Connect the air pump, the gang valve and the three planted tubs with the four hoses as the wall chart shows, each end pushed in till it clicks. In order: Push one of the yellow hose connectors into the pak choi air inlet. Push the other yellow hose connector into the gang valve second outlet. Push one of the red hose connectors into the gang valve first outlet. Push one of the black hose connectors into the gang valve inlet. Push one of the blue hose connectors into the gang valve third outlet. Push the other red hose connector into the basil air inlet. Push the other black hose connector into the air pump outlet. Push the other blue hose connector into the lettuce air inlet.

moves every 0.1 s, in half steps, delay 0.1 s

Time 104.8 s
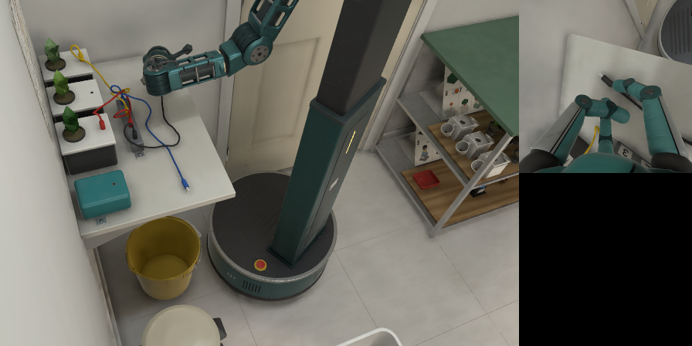C553 R456757527494583555510556418030t500527615i519511653m481511653e519706510

hold
hold
R499512515
R498524529500502500500
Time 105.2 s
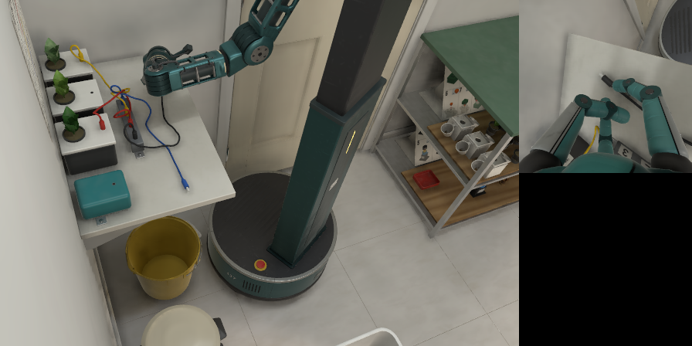C553 R456757527493583556510556418030t500527615i519511653m481511653e519707510

R498526524
R499522515498502501500
R498520507
R499516503
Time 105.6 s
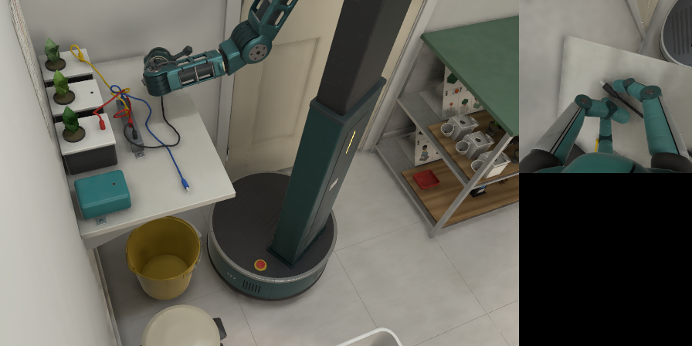C553 R456762532494583555508555417030t500527615i519511653m481511653e519707512

R500512500
R500508500
R500508500
Ri502501501m498501501
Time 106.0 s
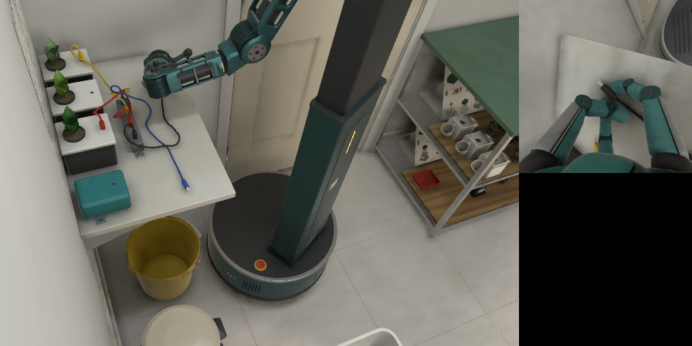C553 R455764532494583555508556417029t500527615i518510652m482510652e518706511

Ri503502501m497502501
Ri505503502m495503502
Ri492496501m508496501
Ri485491494m515491494
hold
Ri492497496m508497496
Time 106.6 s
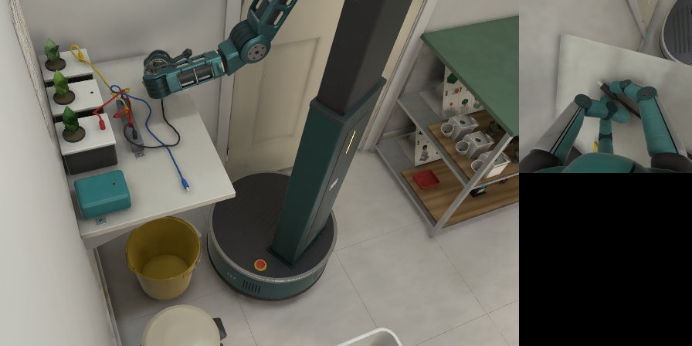C553 R455764532494583555508555417021t500527615i512507652m488507652e517706511

Ri493498497m507498497
Ri493498497m507498497
Ri493498498m507498497
hold
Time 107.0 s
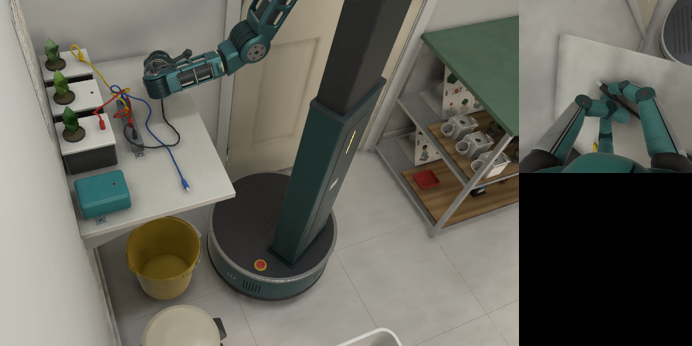C553 R455765532494583555508555417020t500527615i512507651m488507651e517706511

hold
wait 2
Ri490494497m510494497
Ri482490488m518490488
hold
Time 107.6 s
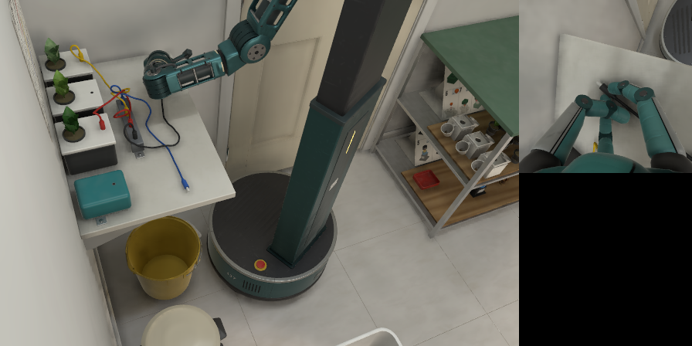C553 R455764532494583555508555417019t500527615i512507652m488507652e517706511

Rm518490487
hold
hold
Rm517491489
hold
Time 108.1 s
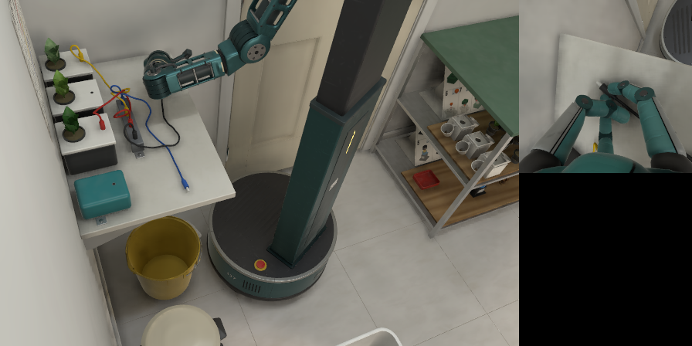C553 R455765532494583555508555417019t500527615i511507651m489506651e517706511

hold
R501496502
R503488501501500502500
R503480497496500508500
R506476494491498516500
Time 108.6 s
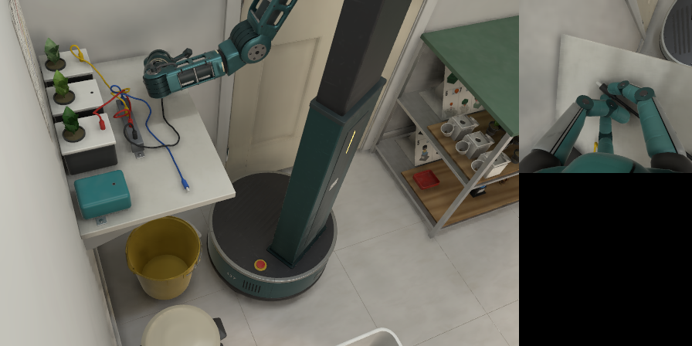C553 R456764532494583555508555417018t500527615i511507651m489506651e518707512

R515476488485498529500
R524476483479500542500
R530474478473500548500
R533474473469500550500
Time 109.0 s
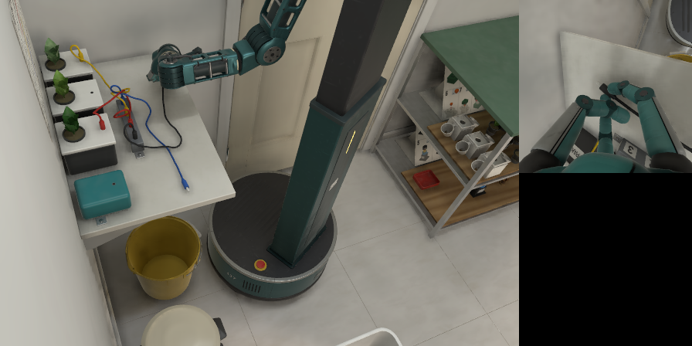C553 R458758529476586545498546411019t500527615i511507651m489506651e531711516

R535474466464502547500
R536474459461504546500
R537474450458506543500
R539474443454508538500
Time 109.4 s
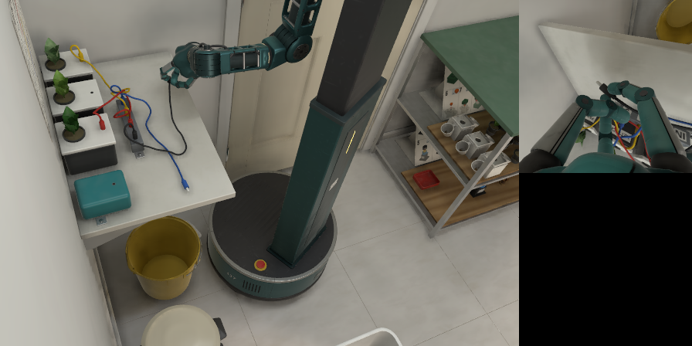C553 R465752521445580523485517403019t500527615i511507651m489506651e550713526

R540476434452510532500
R542478427449510529500
R541480419447512523500
R541482413447514519500
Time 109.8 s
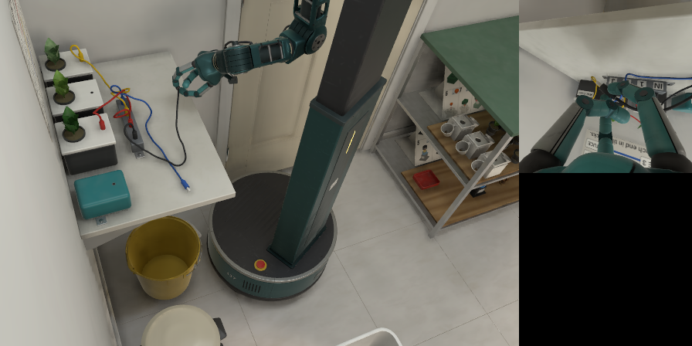C553 R474746506426567501478477405019t500527615i511507651m489506651e559712535

R537486408447514513500
R535490402446516509500
R526492397444518505500
R519494395445522501500
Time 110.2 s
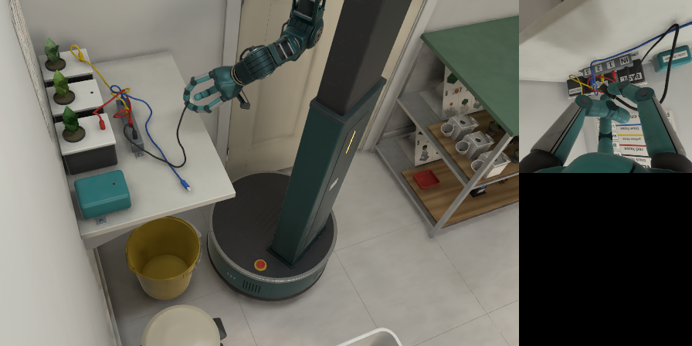C553 R482742486418555485472439426019t500527615i511507651m489506651e556712538

R508494393446526498500
R497496393448528498500
R484496397449532495500
R473496401452534492500
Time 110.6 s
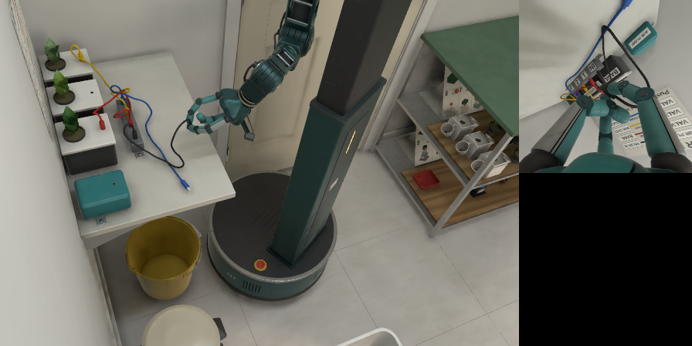C553 R485741464414548481461416462019t500527615i511507651m489506651e550713528

R460498406456534490500
R446500411459532492500
R431502416468528494500
R420504425482522496500
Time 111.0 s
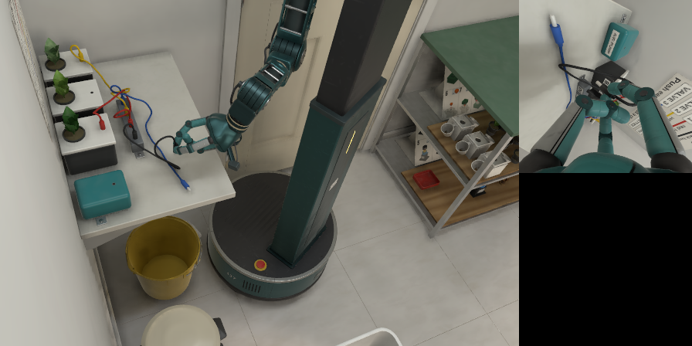C553 R476740443413548488452412503019t500527615i511507651m489506651e543712510

R410506435492516496500
R406508445501510497500
R413510459509508495500
R424508472514508493500
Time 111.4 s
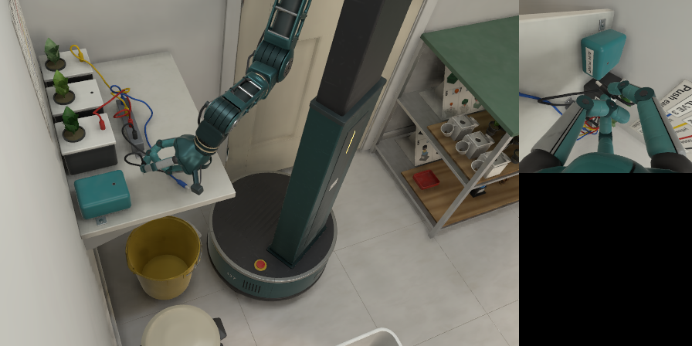C553 R458742428413549497451414517019t500527615i511507651m489506651e531704491

R441506483516506490500
R458502490516504490500
R472500493512502491500
R484498497508502493500
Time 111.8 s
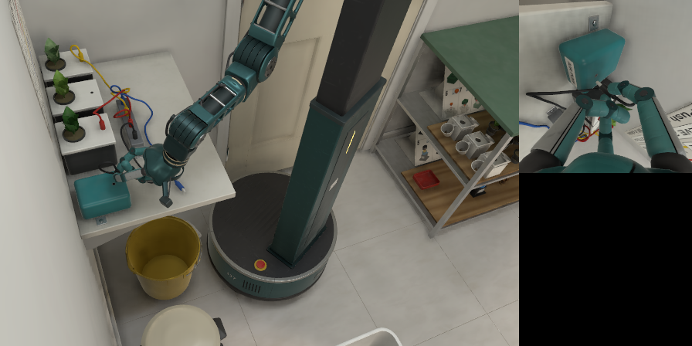C553 R445744424416554508447416510019t500527615i511507651m489506651e519692477

R494500500
hold
hold
hold
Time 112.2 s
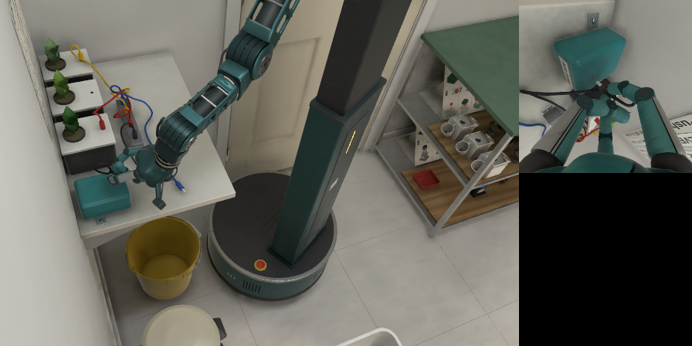C553 R443744424418556511444417508018t500527615i511507651m489506651e516687474

R500506500502498506500
R499512498502498510500
R501514497
R502510499
